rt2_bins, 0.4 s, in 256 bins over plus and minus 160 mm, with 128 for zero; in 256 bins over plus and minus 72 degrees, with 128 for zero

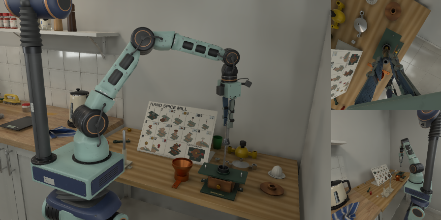R 394 -442 313, 5 -6 -100, -74 -68 0, 21. Base. Camera -745 -656 706, 87 39 -29, 42 -91 3

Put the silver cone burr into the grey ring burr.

0 127 128 120 128 128 130 254 128 128 128
